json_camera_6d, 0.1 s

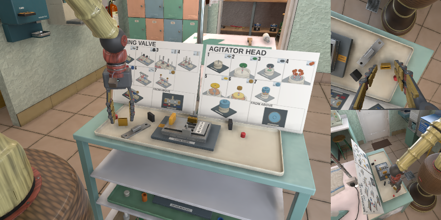R -158 22 898, 1 88 48, -100 3 -3, 55. Camera 494, -1 -88 -48
{"arm": {"position": [-0.158, 0.022, 0.898], "rotation": [0.046, 0.479, -0.876, -0.999, 0.033, -0.034], "gripper": 0.055}}

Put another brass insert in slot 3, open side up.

{"arm": {"position": [-0.158, 0.021, 0.898], "rotation": [0.046, 0.481, -0.876, -0.999, 0.033, -0.034], "gripper": 0.015}}
